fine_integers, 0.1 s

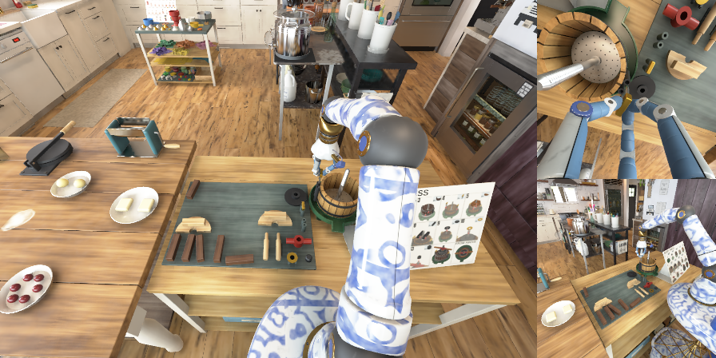R 606 -23 200, -1 0 -100, 15 99 0, 3, tips 0 -14 146, 5 5 144, -5 5 144. Base. Camera 20 153 796, 68 1 -74, 2 -100 0
60607,-2336,19951,-2364,-31245,-45,330,0,-1436,14564,493,528,14440,-500,541,14350,0,0,0

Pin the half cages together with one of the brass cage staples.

60624,-2333,19324,-2355,-31294,-24,2863,0,1349,12771,-2394,-1399,11547,2272,-1289,11660,-11,8,2
